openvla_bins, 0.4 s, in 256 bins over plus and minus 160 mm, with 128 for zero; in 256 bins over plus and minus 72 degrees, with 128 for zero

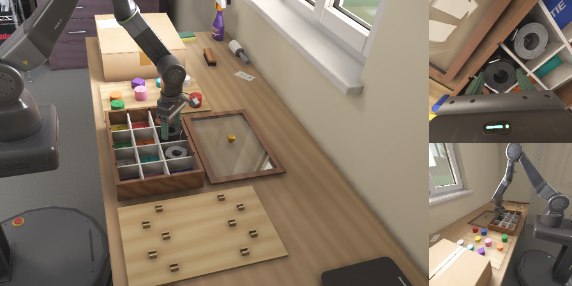R -149 -45 1301, -8 78 62, -42 54 -73, 69. Base. Camera 853, 8 -78 -62

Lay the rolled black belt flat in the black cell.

126 143 140 128 128 128 151 128 128 128
